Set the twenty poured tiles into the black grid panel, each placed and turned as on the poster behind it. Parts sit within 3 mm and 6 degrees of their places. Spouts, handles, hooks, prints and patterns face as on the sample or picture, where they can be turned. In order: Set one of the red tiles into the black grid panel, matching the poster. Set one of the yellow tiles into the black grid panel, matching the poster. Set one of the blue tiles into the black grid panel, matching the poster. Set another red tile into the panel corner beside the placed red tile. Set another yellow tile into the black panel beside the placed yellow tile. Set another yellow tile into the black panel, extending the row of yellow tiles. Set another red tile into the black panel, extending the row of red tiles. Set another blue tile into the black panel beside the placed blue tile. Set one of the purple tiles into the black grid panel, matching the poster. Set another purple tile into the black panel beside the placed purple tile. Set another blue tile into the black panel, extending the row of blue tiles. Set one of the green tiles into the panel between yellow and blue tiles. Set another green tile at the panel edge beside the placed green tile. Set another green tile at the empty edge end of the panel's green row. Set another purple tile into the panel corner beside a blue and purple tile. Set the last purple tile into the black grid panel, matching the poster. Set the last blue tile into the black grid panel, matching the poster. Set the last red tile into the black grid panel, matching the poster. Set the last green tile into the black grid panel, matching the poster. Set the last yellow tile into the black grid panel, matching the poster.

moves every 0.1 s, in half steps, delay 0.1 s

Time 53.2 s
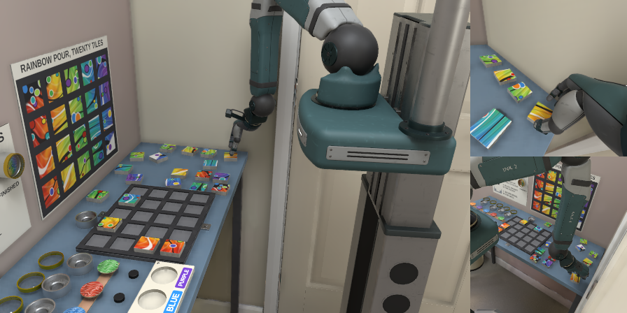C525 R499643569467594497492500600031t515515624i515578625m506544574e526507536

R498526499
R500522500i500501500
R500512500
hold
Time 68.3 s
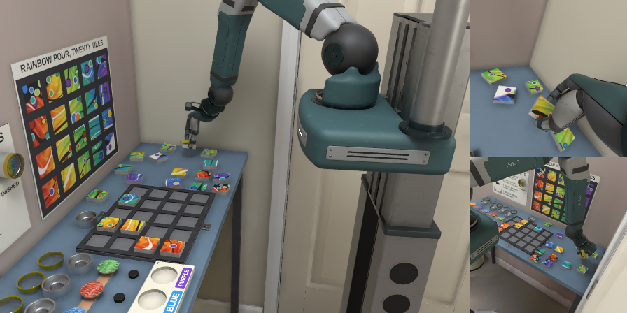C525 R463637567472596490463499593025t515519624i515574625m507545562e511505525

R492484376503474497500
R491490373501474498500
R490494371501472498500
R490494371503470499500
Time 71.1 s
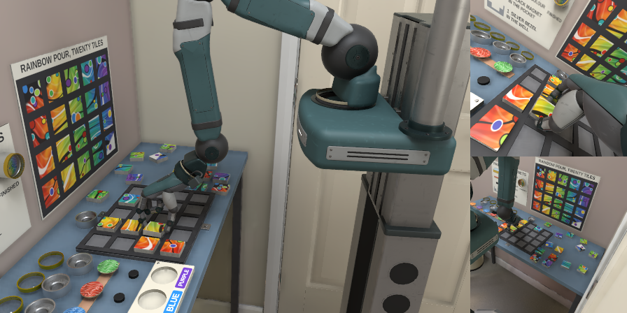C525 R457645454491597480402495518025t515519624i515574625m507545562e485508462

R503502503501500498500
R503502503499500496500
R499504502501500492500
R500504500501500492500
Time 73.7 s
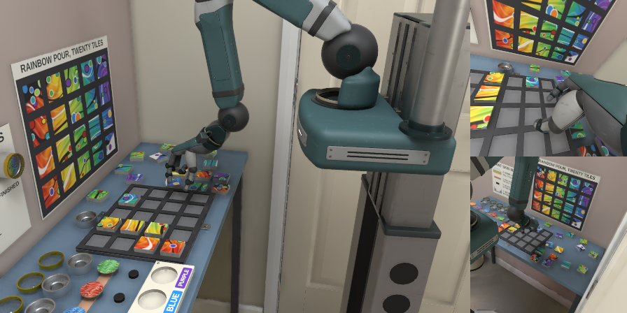C525 R467633489475593473427500568030t515515624i515578625m507544574e493498489

R539510621490554516500
R538516618492552516500
R536522613494548517500
R534528600496542516500
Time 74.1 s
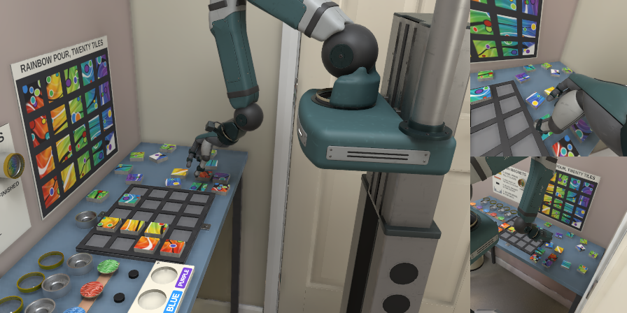C525 R474635514455587479458501591030t515515624i515578625m507544575e498504509

R526534580497532514500
R519536554499522508500
R512532532501512504500
hold
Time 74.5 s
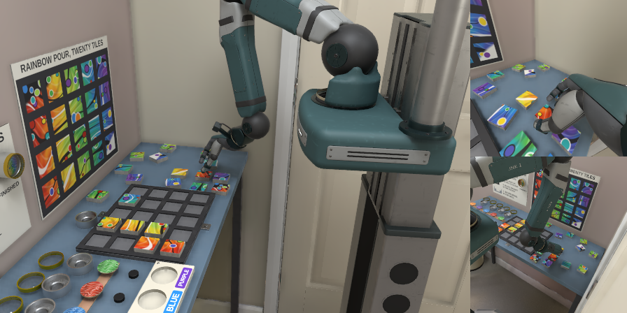C525 R479641531443582489481501598030t515515624i515578625m507544575e502514522

R502504505
hold
hold
R500514500t500497500i500503500
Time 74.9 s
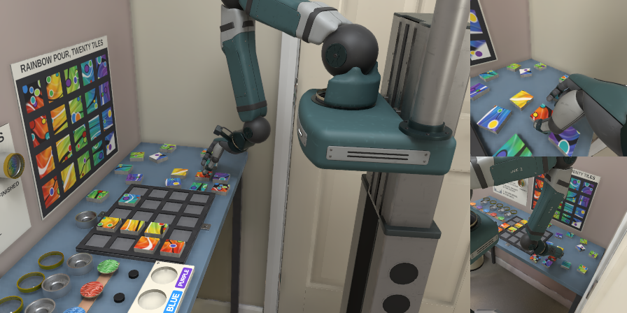C525 R480643533442581490483500599030t515515624i515578625m507544575e503517524

R501526498499502502500
R500526500t500498500
R500520500
R502510501
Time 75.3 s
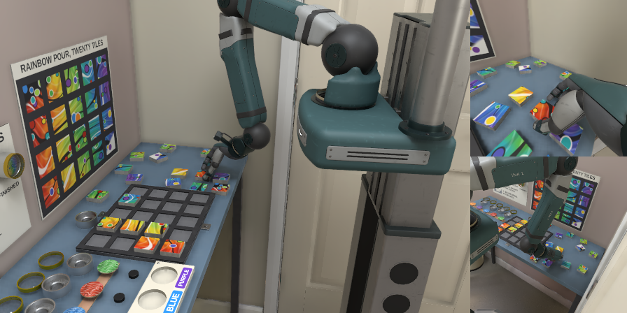C525 R480648533441581490484500599034t515513624i515581625m507544575e502521524

hold
R500500500
hold
Rt500506500i500495500
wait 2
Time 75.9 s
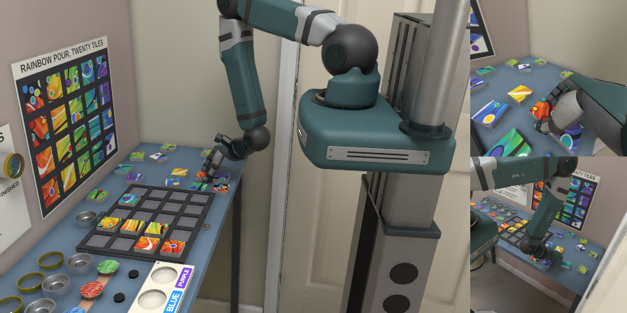C525 R480649532441581491484500599029t515516624i515578625m507544575e501523525

Rt500499500i500500501
Rt500503500i500496500m500500499
Rt501507499i501492499m500500497
R500500500501498498500t501511498i501489498
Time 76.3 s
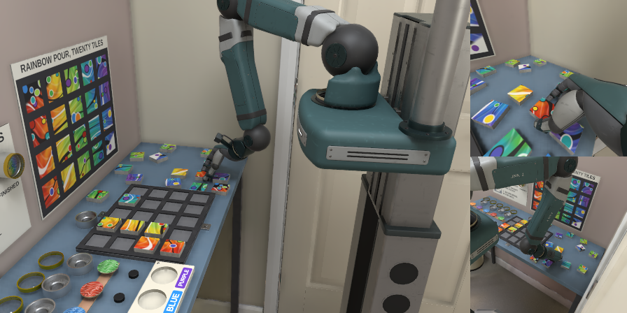C525 R480649532441581491484500599028t515517624i515577626m507544574e501523525

R497498501503490486500i501491499m500500497
R496498501507480475500t501511499i501490499m500500497
R494496500510468465500m500500497
R491496501515458459500i501489498m500500497
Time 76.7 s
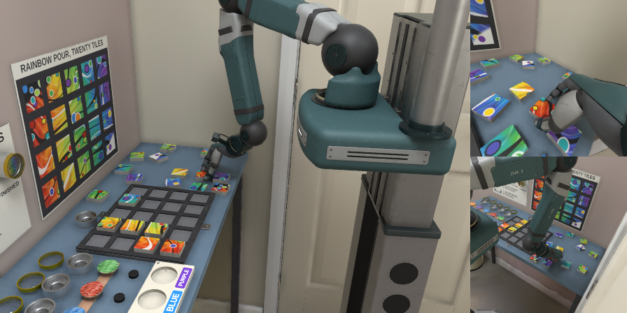C525 R480649533457590487470499595026t515519624i515576625m507544570e502516523

R490496498517452459500m500500497
R491498497518450462500
R492498497519456471500t500510498m500500497
R494496498516466480500
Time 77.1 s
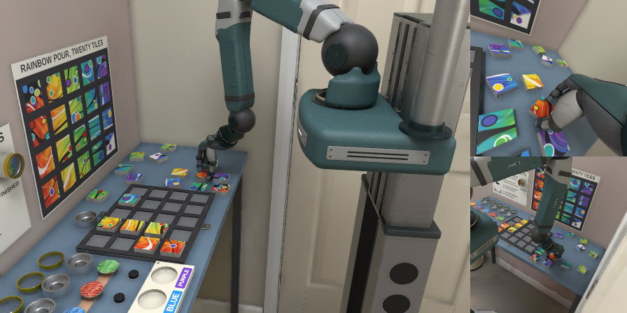C525 R479648532487599491439500579025t516519624i515575625m507544566e503509520

R498482499509480488500m500500497
R499466497504492495500
R494454487503488492500
R487450476503476486500m500501499
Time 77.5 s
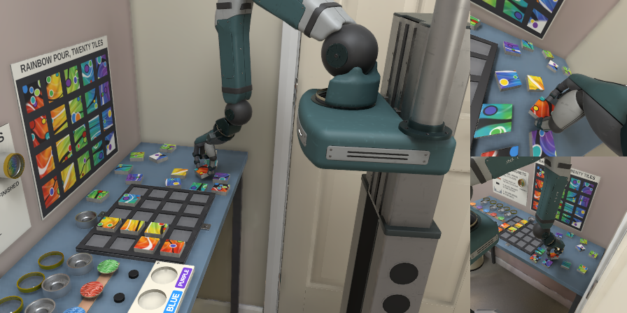C525 R479644532494600494431500572025t515519624i515575625m507544564e504504518

R476454460505458474500
R470460447508440467500
R468470437509432465500
R467478433507428464500
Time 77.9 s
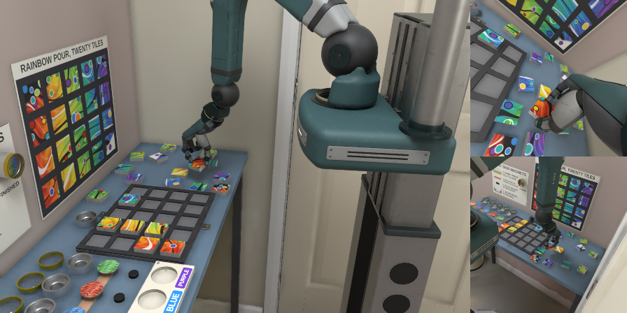C525 R475634523515599501411513544026t515519624i515575625m507545563e506492507

R468482431507426464500
R468486431505424468500
R470490430505424470500
R470492430505424470500
